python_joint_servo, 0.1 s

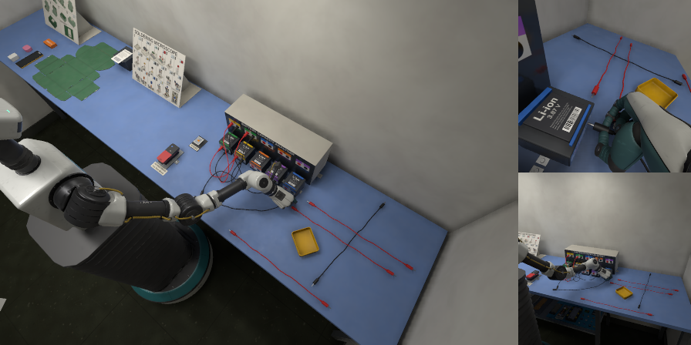R joints 33 21 45 -21 -58 98, 564 -540 23, 36 -1 -93, -3 -100 0, 1, tips 18 35 106, 19 56 108, 7 45 62, -10 42 56, -22 42 51. Torso joints 442. Base. Camera 88 -770 1207, 37 31 -87, 61 -79 -3
arm.servo_j([0.584, 0.360, 0.784, -0.363, -1.009, 1.719])
arm.gripper.move(0.001)
arm.move_thumb(0.018, 0.035, 0.106)
arm.move_index(0.019, 0.056, 0.108)
arm.move_middle(0.007, 0.045, 0.062)
arm.move_ring(-0.010, 0.042, 0.056)
arm.move_little(-0.022, 0.042, 0.051)
torso.move(0.442)
base.move(0.000, 0.000, 0.000)

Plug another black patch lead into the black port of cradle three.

arm.servo_j([0.587, 0.360, 0.779, -0.365, -1.007, 1.719])
arm.gripper.move(0.000)
arm.move_thumb(0.020, 0.050, 0.098)
arm.move_index(0.022, 0.042, 0.099)
arm.move_middle(0.007, 0.044, 0.063)
arm.move_ring(-0.010, 0.042, 0.057)
arm.move_little(-0.021, 0.041, 0.052)
